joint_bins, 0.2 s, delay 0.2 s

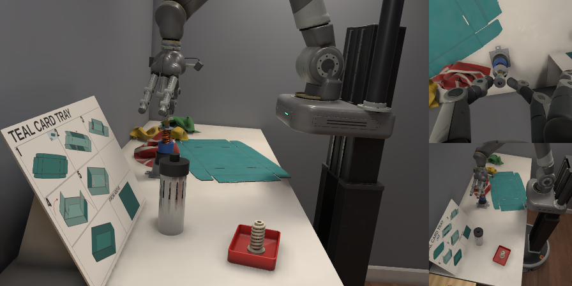R joints -5 17 -5 118 -12 53 -87, 519 5 217, 0 0 -100, 30 95 0, 27, tips 0 -27 176, 30 122 159, 0 24 178, -30 120 161. Torso joints 878. Camera 456 1182 405, -8 -97 -24, -100 6 8

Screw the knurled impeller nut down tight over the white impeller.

128 128 128 128 128 128 128 13 128 129 127 128 127 129 128 125 127 128 128 128 128
